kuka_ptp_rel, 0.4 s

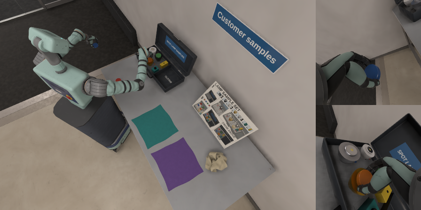R joints 46 33 -24 77 54 -84 51, 625 -236 95, -1 0 -100, 100 1 -1, 44, tips 12 9 104, 18 65 105, 3 66 105. L joints 30 44 -14 121 72 -116 77, 480 252 172, 0 0 -100, -100 -1 0, 44, tips 13 -11 104, 18 -67 105, 3 -68 105. Torso joints 296. Base. Camera -217 -814 1207, 37 22 -90, 48 -88 -2

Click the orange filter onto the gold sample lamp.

R: PTP_REL {A1 -0.27, A2 -0.23, A3 -0.24, A4 -0.63, A5 -0.61, A6 1.07, A7 -0.45}
R: GRIP(29.6)
L: GRIP(29.4)
